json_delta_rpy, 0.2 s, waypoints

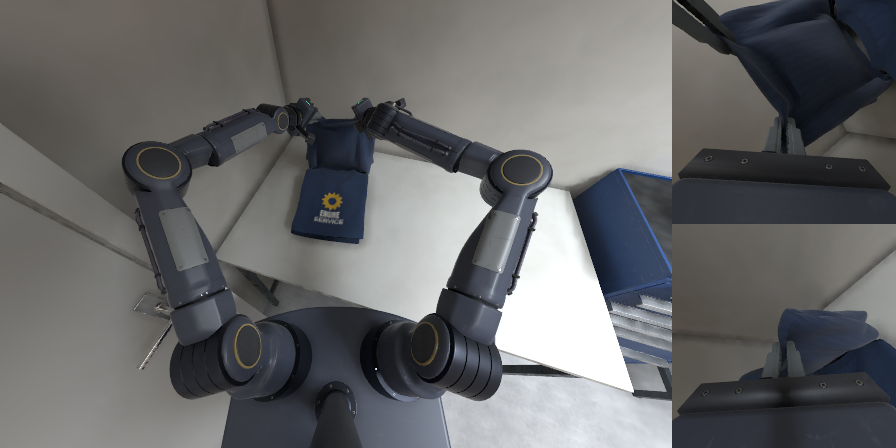R 758 -81 1140, 85 18 -49, -33 -54 -77, 7. L 776 68 1132, 76 -46 -45, -9 62 -78, 6. Base. Head 0 57. Camera 44 0 1588, 54 0 -84, 0 -100 0

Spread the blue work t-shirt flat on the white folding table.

{"right": {"position": {"x": 0.2, "y": -0.9, "z": -0.2}, "rotation": {"roll": -0.1, "pitch": 0.0, "yaw": 0.0}}, "left": {"position": {"x": 0.3, "y": 1.2, "z": -0.8}}, "base": {"forward": 0.1, "left": 0.5, "turn_left": 0.0}}
